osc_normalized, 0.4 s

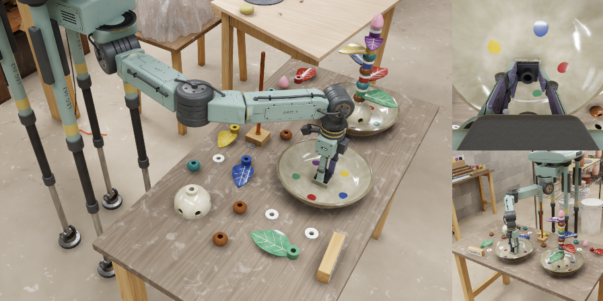R 866 117 49, 0 0 -100, 1 -100 0, 39. Base. Camera 1155 -851 998, -40 63 -67, 84 55 0

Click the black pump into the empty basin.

[0.000, 0.001, -0.006, 0.004, 0.000, -0.001, 0.09, 0.000, 0.000, 0.000]
